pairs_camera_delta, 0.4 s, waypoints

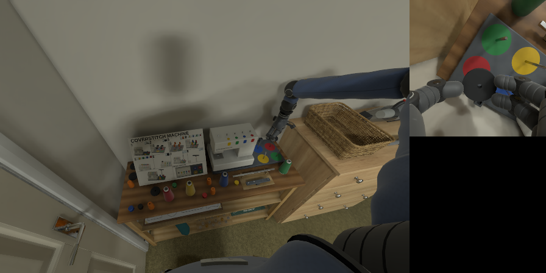R 473 5 1051, 0 71 71, -75 47 -47, 43, tips 0 -33 160, 15 33 161, -15 32 161. Base. Camera 877, -1 -70 -71

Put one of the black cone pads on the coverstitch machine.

position x=+4 y=+5 z=+11 rotation rx=+0.6 ry=+0.1 rz=+0.0 grip=-15 thumb thumb_x=+0 thumb_y=+9 thumb_z=-3 index index_x=+0 index_y=-6 index_z=-2 middle middle_x=+0 middle_y=-6 middle_z=-2 | base forward=+0 left=+0 turn_left=+0.0
